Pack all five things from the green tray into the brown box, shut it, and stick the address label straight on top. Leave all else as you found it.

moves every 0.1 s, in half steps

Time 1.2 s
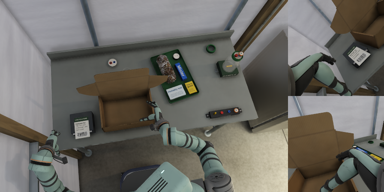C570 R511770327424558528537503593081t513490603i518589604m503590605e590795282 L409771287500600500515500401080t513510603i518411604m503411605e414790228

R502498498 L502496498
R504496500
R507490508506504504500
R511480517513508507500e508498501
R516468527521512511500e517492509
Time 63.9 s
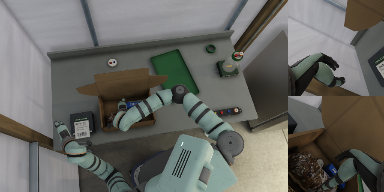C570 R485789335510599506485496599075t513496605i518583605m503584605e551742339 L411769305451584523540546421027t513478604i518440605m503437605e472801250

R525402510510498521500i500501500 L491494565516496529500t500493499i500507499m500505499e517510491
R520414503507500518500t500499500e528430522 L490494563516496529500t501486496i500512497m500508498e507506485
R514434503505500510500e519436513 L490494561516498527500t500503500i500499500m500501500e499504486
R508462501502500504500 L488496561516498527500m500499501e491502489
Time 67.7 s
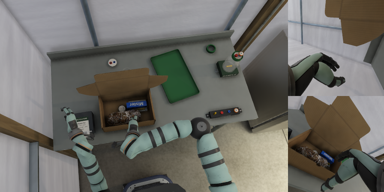C570 R496772307502599511512489599077t513495605i518584605m503584605e566726296 L415767322436555553504571430028t513481605i518440605m503440605e461802227

hold
hold
L502494498500500502500
L500482498499500512500
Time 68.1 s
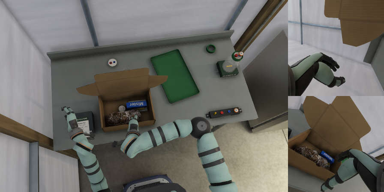C570 R497772307502599510512490599077t513495605i518584605m503584605e566727296 L415767323436555553503571430028t513481605i518440605m503440605e461802227

L496458504495500536500
L497428514489498569500
L503396518485494601500
L517370519483488632500
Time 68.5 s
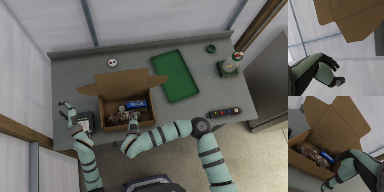C570 R496772307502599510512490599077t513495605i518584605m503584605e566727296 L414751326415521548471558424028t513481605i518440605m503440605e451799230

L539356517481482658500
L567356515482472678500
L593378513486464693500
L611418512488458701500
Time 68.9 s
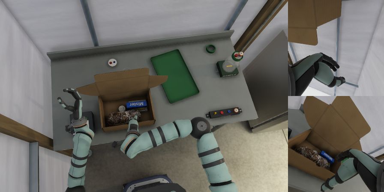C570 R496772307502599510512490599077t513495605i518584605m503584605e566726296 L428718330449422536458486410028t513481605i518440605m503440605e427784232

L609470512494454705500
L585524512500456704500
L547568511502460696500
L501592508499466681500
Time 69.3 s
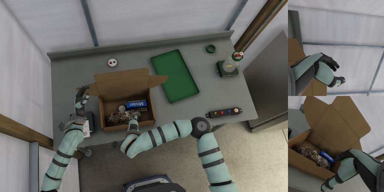C570 R496772307502599510512490599077t513495605i518584605m503584605e566726296 L450723333567439542535477409028t513481605i518440605m503440605e407760227

L460598501497474659500
L437586492495480631500e471434464
L433566489493486599500e478436471
L447540488495492567500e486456479
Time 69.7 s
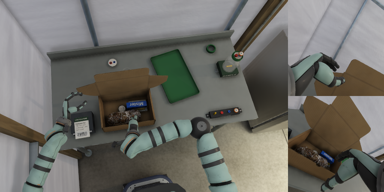C570 R496772307502599510512489599077t513495605i518584605m503584605e566726296 L437745333580522556552522417028t513481605i518440605m503440605e399743218

L473518492496496534500e495482492
L494502496
hold
L506496498500500500500
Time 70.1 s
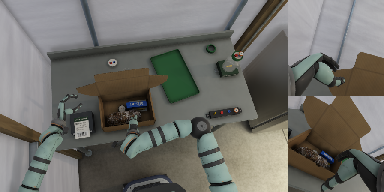C570 R496772307502599510512490599077t513495605i518584605m503584605e566727296 L433749332575535557549528418028t513481605i518440605m503440605e398740216

hold
Le502512504
L508496497e506542504
Le515572507
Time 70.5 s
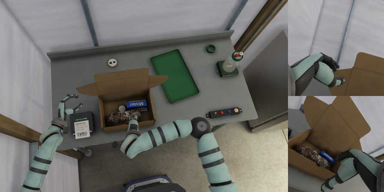C570 R496772307502599510512490599077t513495605i518584605m503584605e566727296 L433749332575536556549528417028t513481605i518440605m503440605e398744216

Le521584509
Le529586514
L504496500e539588519
Le550586527
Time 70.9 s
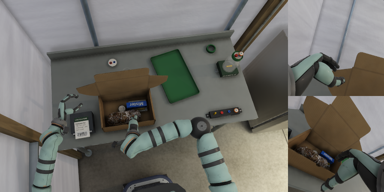C570 R496772307502599510512489599077t513495605i518584605m503584605e566726296 L433748332575535556549528417028t513481605i518440605m503440605e404762219

L504496498e558584532
Le567578537
Le573568543
Le573552543
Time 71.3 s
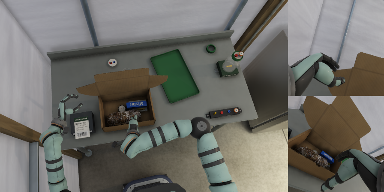C570 R496772307502599510512490599077t513495605i518584605m503584605e566727296 L433749332575535556549528418028t513481605i518440605m503440605e418779226

Le546528529
L504496498
hold
hold
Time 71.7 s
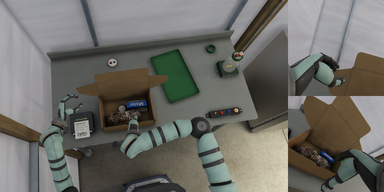C570 R496772307502599510512490599077t513495605i518584605m503584605e566726296 L433749332575535557549528418028t513481605i518440605m503440605e424783229

hold
R500468526502498500500t500504500i500494500m500495500
R498438554504496500500t500510500i500488500m500489500
R498420562504496502500t500510500i500488500m500488500
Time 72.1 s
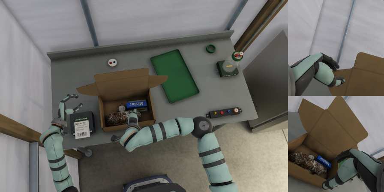C570 R496764315502599512510488599063t513501605i518576605m503577605e567725296 L433749332575535557549528418028t513481605i518440605m503440605e424783229

R496412562504494502500t500509499i500489500m500488500
R496410562508492499500t500509499i500488500m500488500e498488498
R496410562510492501500t500510500i500488500m500488500
R496412560512488501500t500511500i500495500m500494500
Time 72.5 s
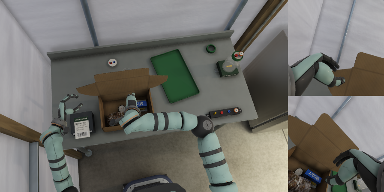C570 R494744330500599517504483599038t513512605i518562605m503562606e567720295 L433749332575535557549528418028t513481605i518440605m503440605e424783229

R494412563514484501500t500502500m500499500
R493416567518482501500t500505499i500495499m500498499
R493424573520482503500t500501500i500498500m500498500
R490438581516484503500t500502500i500498500m500498500
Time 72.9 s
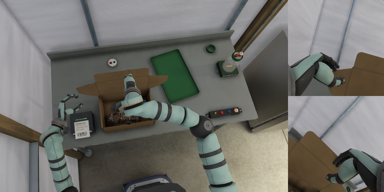C570 R492727346497596528492472596031t513517604i518559605m503560605e565716294 L433749332575535557549528418028t513481605i518440605m503440605e424783229

R488454587514486501500t501510498i500494499m500496499
R491490571512490501500t500501500i500499500m500499500
R495522548508494501500t500508499i500495499m500497499
R500538524t499497501i500503501m500501501
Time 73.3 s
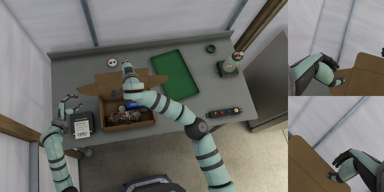C570 R489727361495594533486467593022t513522604i518556605m503558605e559715292 L433749332575535557549528418028t513481605i518440605m503440605e424783229

R503538508
R504522500502500502500
Ri500502500m500501500
hold
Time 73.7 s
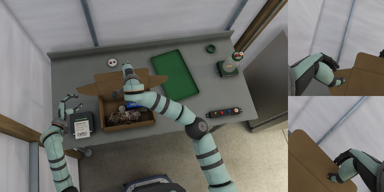C570 R489732361495594534486466593028t512519604i518559606m503559606e560719293 L433749332575535557549528418028t513481605i518440605m503440605e424783229

R502496496
hold
hold
Rt500506500i500495500m500495500
hold
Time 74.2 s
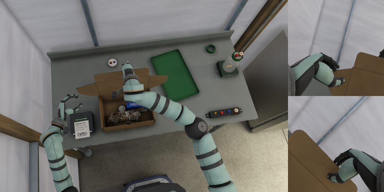C570 R489732361495594534486466593027t513520605i518559605m503559605e560718293 L433749332575535557549528418028t513481605i518440605m503440605e424783229

Ri500495500m500495500
Rt500505500i500494500m500494500
Rt500504500i500494500m500495500
Rt500504500i500494500m500494500
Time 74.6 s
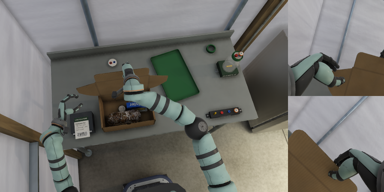C570 R489732361495594534486466593013t513526605i518552606m503552606e560718293 L433749332575535557549528418028t513481605i518440605m503440605e424783229

Rt500505500i500494500m500494500
Rt500505500i500494500m500494500
Rt500505500i500494500m500494500
Rt500505500i500495500m500495500
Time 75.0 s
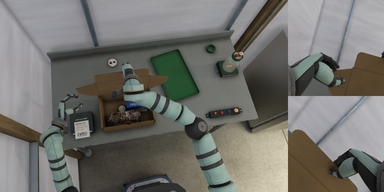C570 R489732361495594534486466593002t513531605i518546606m503545606e560718293 L433749332575535557549528418028t513481605i518440605m503440605e424783229

R503498490508500501500t500504498i500495498m500498498
R506502475520500503500t502515494i499489495m501496497
R507506463530500504500t503524488i498484492m501493495e543520513
R507512457534500506500t504526487i498483491m501491495
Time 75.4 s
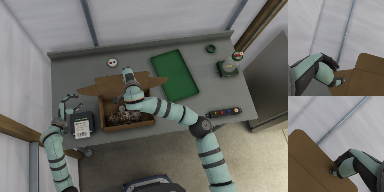C570 R490732357493588546487453587000t513533604i518543605m504544605e566721295 L433749332575535557549528418028t513481605i518440605m503440605e424783229

R507518457536500505500
R507526461536500503500t503524488
R506536468536500503500
R504544474534500506500i498481491m499490495
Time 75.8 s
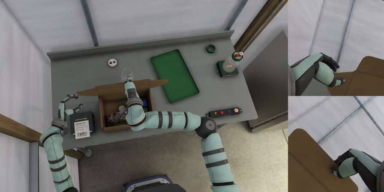C570 R491735349489571570489429570000t513536603i518545606m505545605e573729297 L434748332575535557549528418028t513481605i518440605m503440605e424783229

R505550480534500506500e508546501
R503558488534500504500e504546500
R504558494534500504500e500550496
R504554496536500505500e496548494
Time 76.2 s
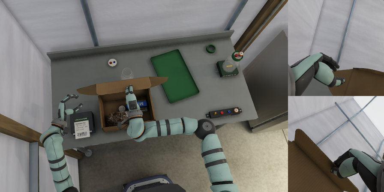C570 R491744345487549586493413548000t512535603i517545606m502546606e574739297 L433749332575535556549528418028t513481605i518440605m503440605e424783230

R504550496536500505500t504523488i499481491m502490495e489544493
R504548498534500506500e485544489
R502546506534500506500e479540487
R499550512534500504500i498483492
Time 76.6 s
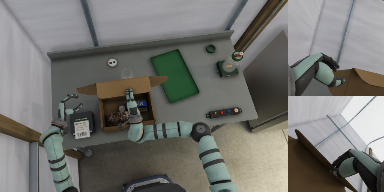C570 R492752345485521597497402521000t513534604i518545606m503547606e571748295 L434748332574535557549528418028t513481605i518440605m503440605e424783229

R497546516530500504500
R497538516522500502500
R499528512512500501500
Ri496480490
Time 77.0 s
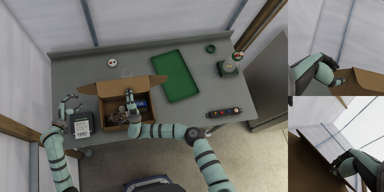C570 R491757348485499599500400499001t514534604i520547607m503549606e566755292 L434748332575535557549528418028t513481605i518440605m503440605e424783230

hold
hold
R500512502t501513495i498489496m500493498 L495500510496502502500
Rt500499500i501500500m500499500 L487502519492502503500
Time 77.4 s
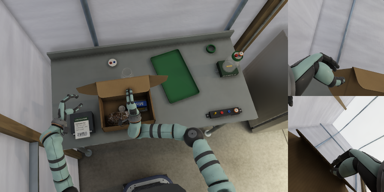C570 R491758347485498599500400498002t513534604i519547606m503549606e566755291 L433749333575536556549527417028t513481605i518440605m503440605e424782230

R500510502i501501500m500501500 L485504521490502503500
R502506498t500499499i500500499m500501499 L487504519490502503500
R511504479t500499499i500500499m500501499 L487500517492502503500
R523506460496498500500t500498500i500500499m500501499 L487500515492502505500
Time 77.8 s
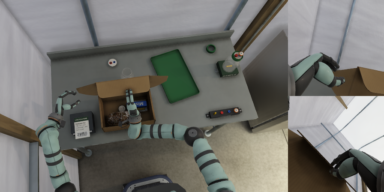C570 R492760346485501599500400501008t513532604i520552607m503553607e568756292 L429750338575541552547522414028t513481605i518440605m503440605e421777234

R535504461490496505500t500490501i499507499m500506499 L487500515492504505500
R546500473484494507500t500488501i498510498m501510498e553498508 L487500515492504505500
R559496482477492510500i498509498m501509498e567490511 L487500517490502505500
R569494487471490514500t499494500i498506497e581490508 L485498517490502505500
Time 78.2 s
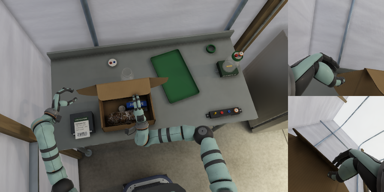C570 R501760339479512597504401513028t513521604i519562605m504563605e581756294 L426751341575547546543518412028t513481605i518440605m503440605e420771238

R574492491469490514500i497502498m500502499e584488504 L483498517490502503500
R574490491467490514500i499498500m500499499e586482500 L485500517490502503500
R571490489467490514500i500497501m499496500e586480494 L487502515490502505500
R571490489469488514500i501496502e585478488 L489502513490502505500
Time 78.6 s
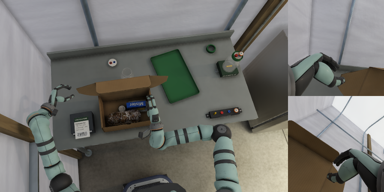C570 R516760337469533589512408538031t513519604i517562604m504564604e600753294 L422752345575552541541512410028t513481605i518440605m503440605e420765243

R570492491469488514500m500496501e587484480 L495504510492502505500
R568492497469490514500m500498501e584480474 L503508510492504505500
R565490507469490514500 L507510512490504505500
R561492518469488514500 L507510510490502503500
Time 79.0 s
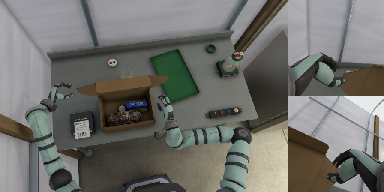C570 R530759337457549576517422560028t513519604i518559606m504560605e619747289 L421755348575557535538507408028t513481605i518440605m503440605e421760247

R556494526469488514500 L505510510492502503500
R551490535469490514500e552438474 L505510512492502505500
R547490545467490514500 L509510507494502504500
R546492553467488514500 L510510503496500502500
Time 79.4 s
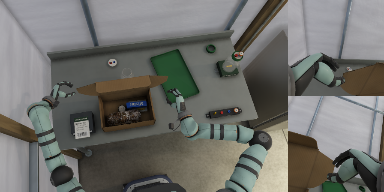C570 R541758344445561557518442579028t513519604i518559606m503560605e632734282 L422758350574560530536502407028t513481605i518440605m503440605e422757250

R546490555469488514500 L512508501498500500500
R546490553469488514500 L514508501498502500500
R544494553467488514500 L512508501
R542494555467488514500 L512506501498500500500
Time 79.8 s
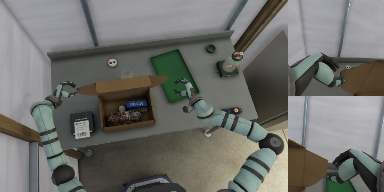C570 R551757357434566536515465592028t513519604i518559606m503560605e637725278 L425760351574561529536501407028t513481605i518440605m503440605e423758251

R530496552469486514500e477440512 L512506501
R515498545469486514500e450416524 L510506501e504500504
R485502537473490512500e414406538 L508506499e508502505
R458506535477492512500e373404547 L506504498e508504505
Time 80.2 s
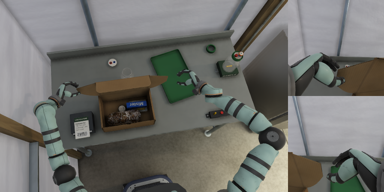C570 R553758367424564513508489599028t513519604i518559606m503560605e626708283 L427762352574561528536500407028t513481605i518440605m503440605e424759251

R452508527480494507500 L508502497
R455510515488496503500 L508504497
R458522499 L510504497498500502500
R465528492 L512502499
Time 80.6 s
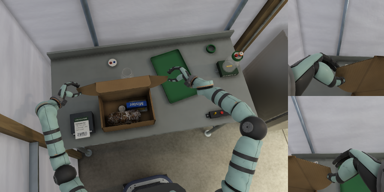C570 R542761371421561504504499600028t513519604i518559606m503560605e608701289 L429764353574561528536500407028t513481605i518440605m503440605e425760251

R475522492 L512500499
hold
R498500494
hold
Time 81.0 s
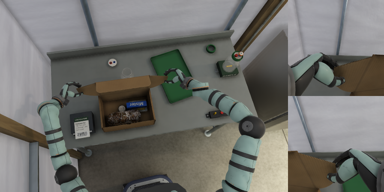C570 R539764370421561504504499600028t513519604i518559606m503560605e609705290 L430765353573562528536499407028t513481605i518440605m503440605e425761251

hold
hold
hold
R500500496 L502496496
R498500494
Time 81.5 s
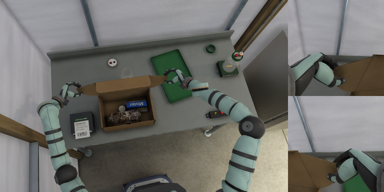C570 R539765370421561504504499600028t513519604i518559606m503560605e609705290 L430765353573562528536499407028t513481605i518440605m503440605e425761251

hold
hold
Rt500501500i500497500m500497500 Lt500497500i500502500m500502500
Rt500504500i500494500m500495500 Lt500494500i500505500m500505500
Rm500495500
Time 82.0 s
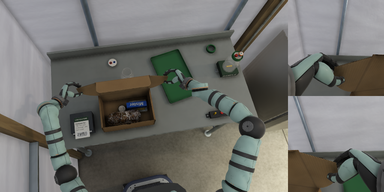C570 R538765370421561504504499600025t513520604i518557606m503558605e609705290 L430765353573562528536499407024t513479605i518442605m503442605e425761251

Rt500504500i500494500m500494500 Lt500495500i500505500m500505500
Rt500504500i500494500m500494500 Lt500496500i500505500m500505500
Rt500504500i500494500m500494500 Lt500496500i500505500m500505500
Rt500504500i500494500m500494500 Lt500495500i500505500m500505500
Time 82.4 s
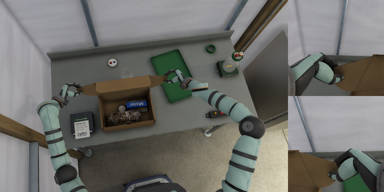C570 R538765370421561504504499600013t513525604i518550606m503551606e609705290 L430765353573562528536499407012t513473605i518448605m503448605e425761251

Rt500504500i500493500m500494500 Lt499495500i500505500m500505500
Rt500504500i500493499m500494499 Lt499495500i500505500m500505500
Rt500504500i500495499m500494499 Lt500495500i500506500m500505500
Rt500504500 Lt500495500i500506500m500505500
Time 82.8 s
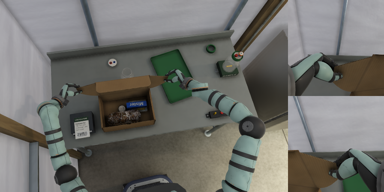C570 R538765370421561504504499600002t513529604i518543605m503544605e609705290 L430765353573562528536499407002t513469605i518454606m503453606e425761251

Rt500501500m500499500 Lt500496499i500502499m500501499
Rt501507498i499495498m500498499 Lt501488495i499506496m500503497
Rt501515494i499490496m500496497 Lt502481491i499510494m500506496
R500500494498502500500t502520492i499487494m501493496 L502498494t502480490i499511494
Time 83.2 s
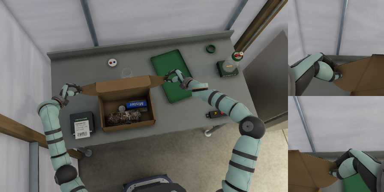C570 R538765370421561504504499600000t513530604i518541605m503543605e609705290 L430765353573562528536499407000t512466604i518456605m503454605e425761251

R498504478498508500500 L503496480500492500500t503481491m501508496
R499504460498516496500i499487494m501493497e576580491 L508496465500484502500t503482492
R503500454500520494500m500493497e561568486 L517496459498480504500
R497498456502522496500i501487494 L519496459498478504500
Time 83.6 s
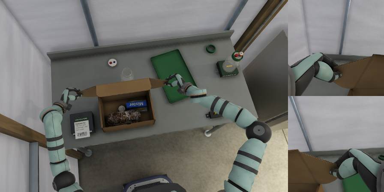C570 R539765364424564511515500599000t512531604i516541605m504543605e621717288 L431765347569564535545500411000t512466604i518456604m504454605e422767243

R489498459500524496500 L525496462498478504500
R483498455498524496500 L532496464496478502500
R479496455500522496500 L536494467496478502500
R475496458500522496500 L538494469498478504500
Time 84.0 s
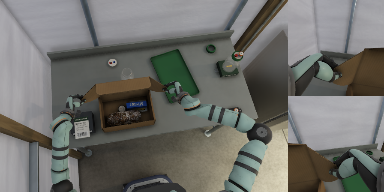C570 R536765356429566525533500595000t514531604i519541605m504541604e623720288 L436765340560567545561500421000t513466604i518455605m504455604e419773236

R471498462498522496500 L540496473498478504500
R467498464498522496500t500520492i497487494m500497498 L542496477496478502500i499513495m500505498
R466498466498522496500e456518523 L543496483496478502500
R462498469498522496500e452540525 L545496487496480504500
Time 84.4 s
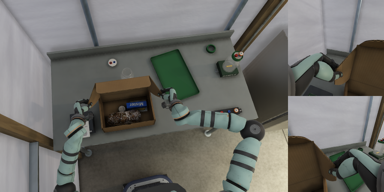C570 R530765349436568536549500587000t515531604i518543606m504540604e616722291 L444765335549569554574500433000t515467604i519454605m504457604e422776235

R458498473498522494500e446586526 L547496489494480504500t499481492i497513495m500502499
R454498477498522494500e433636519 L550496492494478502500
R457498485496522498500e414656504 L550496500494480502500
R457500489496522498500t498519492m500499500e399646489 L550498504494480502500
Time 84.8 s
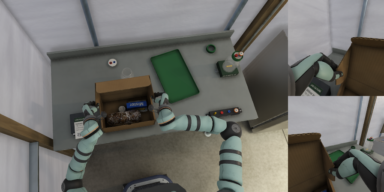C570 R522764345447571545564499577000t516531604i517545606m504540604e602747295 L453765334536572559585501447000t516466604i516452606m504456604e430778241

R459502491496518498500e398610481 L544500505496482500500t497482492i501516493m500504498
R463502493496516498500t496519492i499482492e412574478 L539500507496488498500
R474502496e445538486 L526500506496494498500t496483492
hold
